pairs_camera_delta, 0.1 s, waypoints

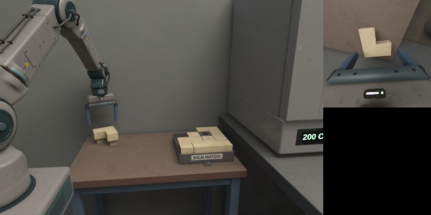R -269 58 1054, 3 96 27, -92 14 -37, 110. Base. Camera 1250, -3 -96 -28

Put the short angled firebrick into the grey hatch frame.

position x=+1 y=+0 z=+0 rotation rx=+0.1 ry=+0.2 rz=+0.2 | base forward=+0 left=+0 turn_left=+0.0
